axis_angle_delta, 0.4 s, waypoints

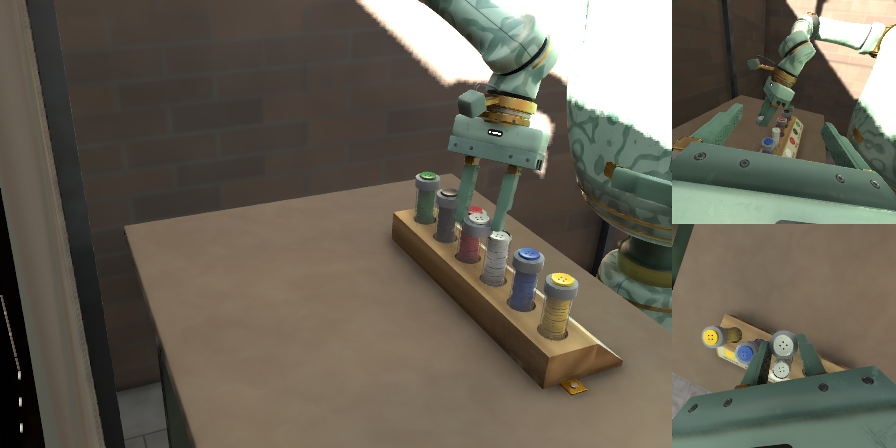R 457 30 157, 33 18 -93, 48 -88 0, 37. L 380 201 269, 14 -99 -7, -99 -13 -10, 110. Base. Camera 1031 618 562, -46 -76 -46, -86 51 2

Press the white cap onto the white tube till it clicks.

right position: -4.4 -0.6 -1.0; gripper: 2.6
left position: 0.0 0.0 0.0
base: 0.0 0.0 0.0
